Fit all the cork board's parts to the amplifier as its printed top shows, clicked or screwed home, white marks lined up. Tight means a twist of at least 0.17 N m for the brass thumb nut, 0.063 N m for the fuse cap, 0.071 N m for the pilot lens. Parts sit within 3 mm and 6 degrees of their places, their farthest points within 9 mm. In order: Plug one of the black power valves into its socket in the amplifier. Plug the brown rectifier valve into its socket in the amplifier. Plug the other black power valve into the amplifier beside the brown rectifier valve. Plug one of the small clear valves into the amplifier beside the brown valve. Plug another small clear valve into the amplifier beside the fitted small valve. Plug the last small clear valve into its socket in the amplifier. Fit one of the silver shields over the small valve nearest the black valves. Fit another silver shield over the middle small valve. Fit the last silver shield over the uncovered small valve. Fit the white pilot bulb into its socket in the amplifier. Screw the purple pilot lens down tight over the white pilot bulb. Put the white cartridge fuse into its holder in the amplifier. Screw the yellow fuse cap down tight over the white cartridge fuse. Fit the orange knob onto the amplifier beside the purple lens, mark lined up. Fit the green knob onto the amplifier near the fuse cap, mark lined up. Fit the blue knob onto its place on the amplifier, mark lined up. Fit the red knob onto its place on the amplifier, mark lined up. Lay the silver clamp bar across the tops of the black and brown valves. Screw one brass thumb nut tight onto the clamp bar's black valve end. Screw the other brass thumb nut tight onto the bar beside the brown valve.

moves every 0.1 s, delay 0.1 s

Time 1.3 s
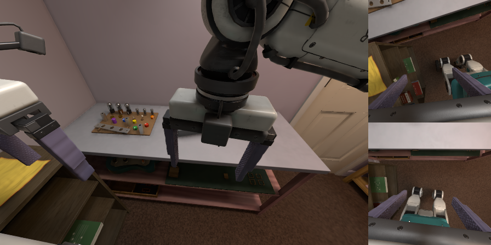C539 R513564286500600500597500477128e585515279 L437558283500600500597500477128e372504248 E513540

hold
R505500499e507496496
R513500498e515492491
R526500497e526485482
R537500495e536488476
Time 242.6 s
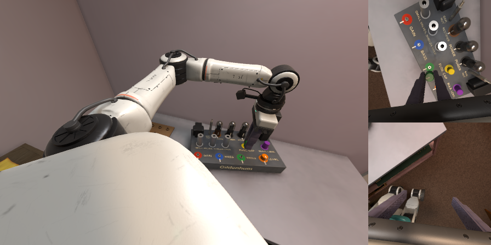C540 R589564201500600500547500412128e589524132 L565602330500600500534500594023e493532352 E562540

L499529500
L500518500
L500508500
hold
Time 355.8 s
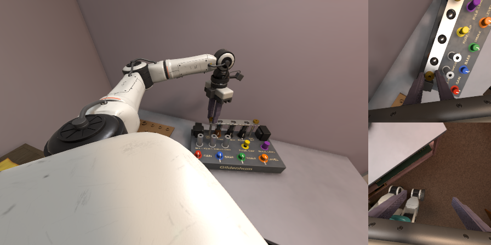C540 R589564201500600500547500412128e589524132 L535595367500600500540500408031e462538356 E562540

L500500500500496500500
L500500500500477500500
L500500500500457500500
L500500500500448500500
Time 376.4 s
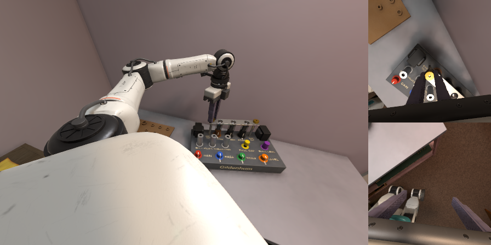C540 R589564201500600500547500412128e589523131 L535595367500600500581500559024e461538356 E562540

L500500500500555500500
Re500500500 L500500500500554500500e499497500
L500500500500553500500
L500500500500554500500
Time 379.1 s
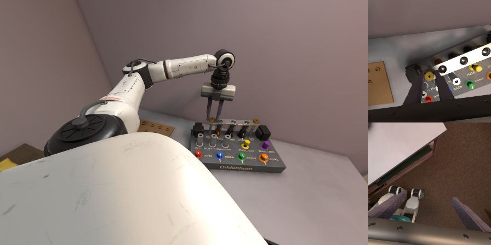C540 R589564201500600500547500412128e589524131 L535595367500600500599500484031e462538356 E562540

L500500500500466500469
L500500500500481499500
L500500500500493500500
L500500500
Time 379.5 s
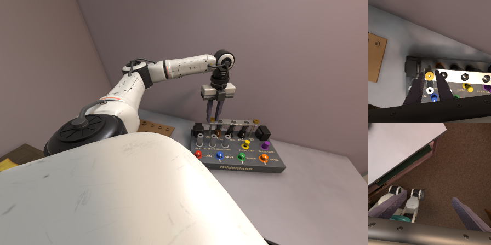C540 R589564201500600500547500412128e589524131 L535595367500600500599500517025e461538356 E562540

hold
hold
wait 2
L500500500500507500500
L500500500500518500500
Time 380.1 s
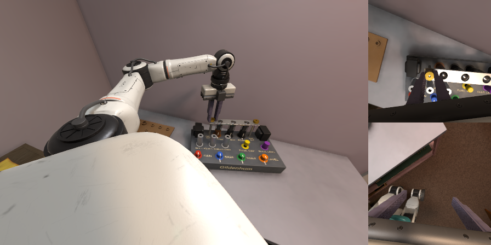C540 R589564201500600500547500412128e589524131 L535595367500600501599500516023e462538356 E562540

L500500500500534500500
L500500500500545500500
L500500500500532500500
hold
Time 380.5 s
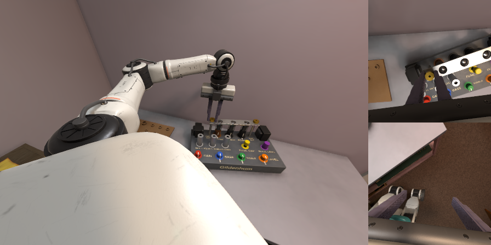C540 R589564201500600500547500412128e589524131 L535595367500600500594500465024e461538356 E562540

hold
hold
L500500500500508500500
L500500500500518500500
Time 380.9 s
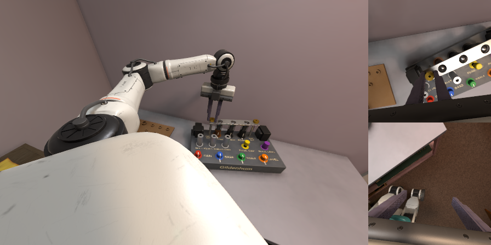C540 R589564201500600500547500412128e589524131 L535595367500600500591500459024e461538356 E562540

L500500500500529500500
L500500500500537500500e500498499
L500500500500541500500
L500500500500541500500
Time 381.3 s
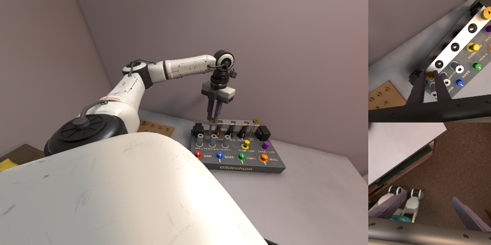C540 R589564201500600500547500412128e589524131 L535595367500600500566500425024e461538356 E562540

L500500500500526500500
L500500500500510500500
hold
hold
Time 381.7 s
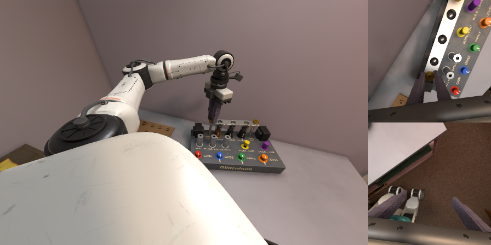C540 R589564201500600500547500412128e589524131 L535595367500600500540500408024e461538356 E562540

L500500500500500500510
L500500500500500500507
hold
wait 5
L500500500500497500500
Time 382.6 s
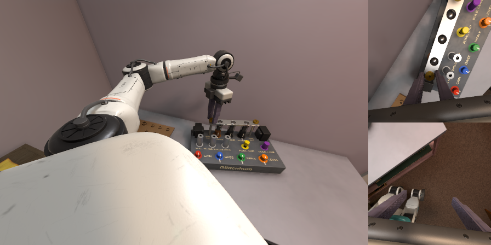C540 R589564201500600500547500412128e589524131 L535595367500600500540500408031e461538356 E562540

L500500500500480500500
L500500500500463500500
L500500500500455500500
Re499500500 L500500500500454500500e500497500
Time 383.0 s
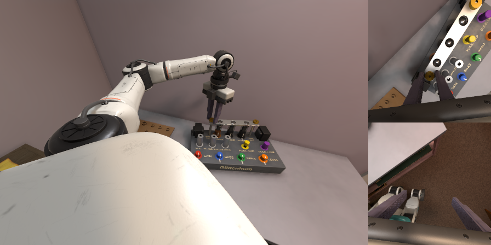C540 R589564201500600500547500412128e589524131 L535595367500600500564500423031e461539356 E562540

L500500500500454500500
L500499500500453500500
L500500500499453500500
L500501500499453500500
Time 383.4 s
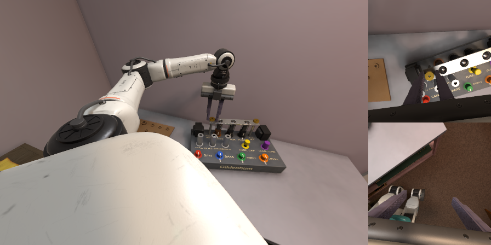C540 R589563201500600500547500412128e589523131 L535594367500600500600500493031e461537356 E562540

L500500500500454500500
L500500500500454500500
L500500500500453500500
L500500500500456500469e498497499
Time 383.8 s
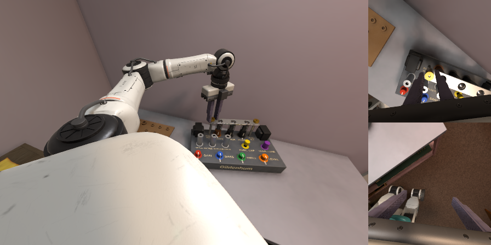C540 R589563201500600500547500412128e589523131 L535594367500600500580500560031e462538356 E562540

Re502503502 L500500500500472500500
L500500500500488500500
L500500500500496500500
hold
